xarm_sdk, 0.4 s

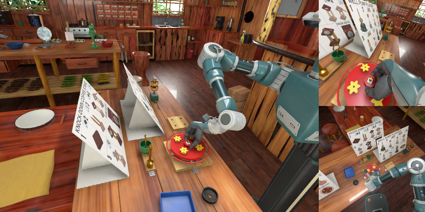R 470 21 74, 37 17 -91, 40 -92 -1, 19, tips 15 23 124, 15 70 125, 6 44 69, -10 40 61, -21 40 55. Base. Camera 587 576 593, 3 -85 -52, -100 -6 4
arm.set_servo_cartesian([469.8, 21.4, 74.3, -179.2, -23.8, 23.0])
arm.set_gripper_position(170)
arm.move_thumb(14.8, 22.9, 124.1)
arm.move_index(14.9, 70.5, 125.3)
arm.move_middle(6.2, 43.7, 68.7)
arm.move_ring(-9.6, 40.0, 60.9)
arm.move_little(-20.7, 39.7, 54.7)
base.move(0.0, 0.0, 0.0)

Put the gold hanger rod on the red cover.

arm.set_servo_cartesian([469.6, 21.6, 74.7, -179.1, -23.8, 23.0])
arm.set_gripper_position(251)
arm.move_thumb(14.7, 15.0, 124.1)
arm.move_index(15.9, 78.1, 125.4)
arm.move_middle(6.2, 43.6, 71.4)
arm.move_ring(-9.6, 40.0, 62.5)
arm.move_little(-21.2, 39.0, 57.1)
